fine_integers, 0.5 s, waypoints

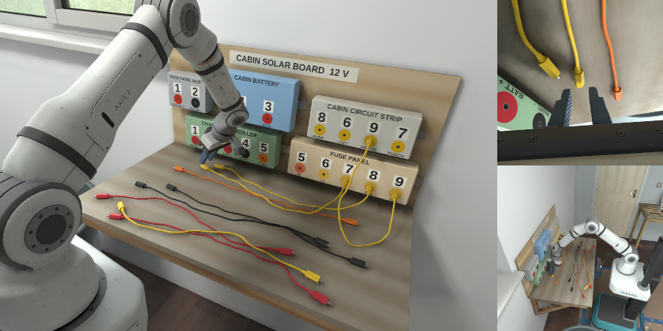R 664 191 46, 4 50 -86, -100 10 1, 24. Camera -70 -435 547, 75 47 -48, 55 -83 6
66404,19073,4553,-18205,20082,5028,2363

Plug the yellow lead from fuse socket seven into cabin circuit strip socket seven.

66476,19253,1688,-18203,20084,5022,2363
